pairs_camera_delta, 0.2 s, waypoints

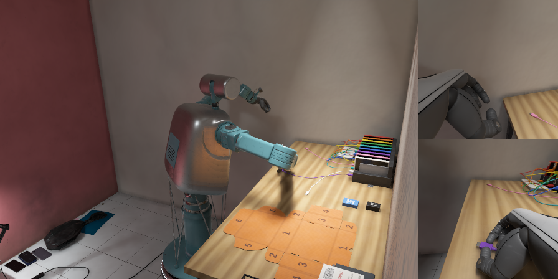R 391 173 1844, -33 59 73, 80 -24 55, 1, tips 18 34 106, 18 58 108, 6 44 67. L 364 -167 2055, 62 78 7, -33 34 -88, 6, tips 18 -32 107, 18 -62 108, 6 -43 74. Base. Camera 804, -5 -94 -34

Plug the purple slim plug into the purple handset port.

R: position x=+6 y=-21 z=-8 grip=-1 thumb thumb_x=+0 thumb_y=+3 thumb_z=-1 index index_x=+1 index_y=-6 index_z=-3 middle middle_x=+0 middle_y=+0 middle_z=-3 | L: position x=-1 y=+0 z=+0 grip=+1 thumb thumb_x=+0 thumb_y=+0 thumb_z=+0 index index_x=+0 index_y=+0 index_z=+0 middle middle_x=+0 middle_y=+0 middle_z=+1 | base forward=+0 left=+0 turn_left=+0.0
